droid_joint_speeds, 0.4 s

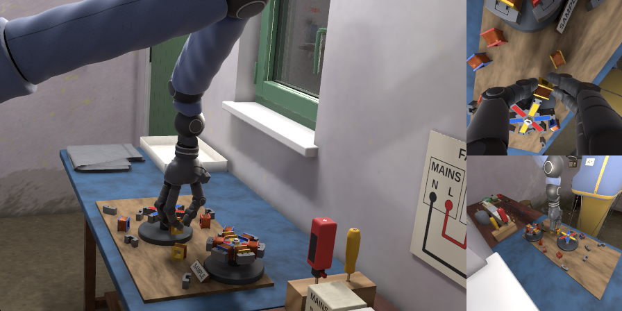R joints 115 16 -127 119 -52 10 -13, 618 -10 95, -3 2 -100, -94 -34 2, 18, tips 0 -22 176, 15 12 175, -15 25 178. Torso joints 641. Base. Camera 142 -1367 690, 40 88 -27, 92 -39 8

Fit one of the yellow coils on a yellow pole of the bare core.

[-0.01, -0.06, 0.03, -0.04, -0.03, 0.04, 0.07, 0.98, 0.000, 0.000, 0.000, 0.000, 0.000, 0.000, 0.000, 0.000, 0.000, 0.000, 0.000, 0.000, 0.000]
